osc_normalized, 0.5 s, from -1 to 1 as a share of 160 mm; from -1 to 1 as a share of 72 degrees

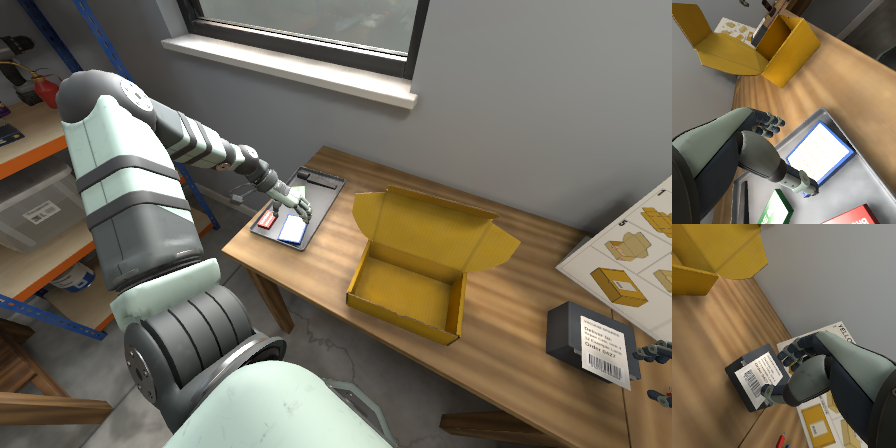R 458 -310 170, 18 9 -98, 88 42 21, 40, tips 12 13 104, 17 66 105, 3 65 105, -11 66 102. L 401 429 74, 2 1 -100, -41 91 0, 81, tips 12 9 104, 18 -87 105, 3 -87 105, -11 -88 102. Base. Head 37 52. Camera 114 47 624, 49 38 -78, 61 -79 0

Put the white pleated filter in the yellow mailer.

[-0.003, -0.004, 0.000, 0.000, 0.000, 0.000, 0.02, 0.000, 0.000, 0.000, 0.000, 0.000, 0.000, 0.000, 0.000, 0.000, 0.000, 0.000, 0.000, -0.011, -0.001, -0.181, 0.000, 0.000, 0.014, -1.00, 0.000, 0.000, 0.000, 0.000, 0.000, 0.000, 0.000, 0.000, 0.000, 0.000, 0.000, 0.000, 0.000, 0.000, 0.000, 0.000, 0.000]
